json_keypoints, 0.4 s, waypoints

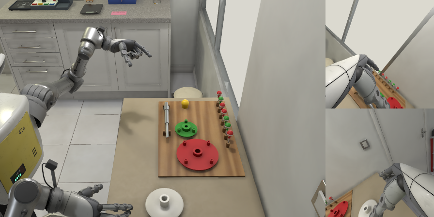R 509 -121 258, 43 73 -53, 85 -52 -2, 104, tips 9 -10 133, 25 112 135, 7 113 135, -11 113 131. L 420 525 345, 76 -50 -41, -54 -84 4, 66, tips 9 6 134, 17 -105 135, 6 -47 80, -11 -43 71. Base. Camera 752 -586 986, -16 76 -62, 98 20 0
{"right": {"points": [457.1, -207.8, 321.8, 456.4, -88.3, 259.1, 561.9, -152.8, 256.9], "thumb": [8.8, -10.0, 133.1], "index": [24.9, 112.2, 134.9], "middle": [6.5, 112.7, 135.3], "ring": [-11.4, 113.1, 131.3]}, "left": {"points": [328.2, 585.1, 393.6, 396.7, 488.3, 346.8, 442.7, 560.8, 343.1], "thumb": [9.4, 5.8, 133.6], "index": [16.7, -105.5, 135.2], "middle": [6.3, -47.4, 80.1], "ring": [-10.7, -43.5, 71.5]}, "base": [0.0, 0.0, 0.000]}

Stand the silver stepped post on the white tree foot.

{"right": {"points": [457.1, -207.9, 321.6, 456.4, -88.3, 259.1, 562.0, -152.8, 256.9]}, "left": {"points": [358.3, 573.4, 374.9, 420.7, 494.2, 302.4, 458.4, 544.9, 307.2], "thumb": [12.3, -10.2, 134.1], "index": [16.2, -88.8, 135.5], "middle": [6.3, -47.4, 79.9], "ring": [-10.9, -43.4, 71.0]}, "base": [0.0, 0.1, 0.000]}
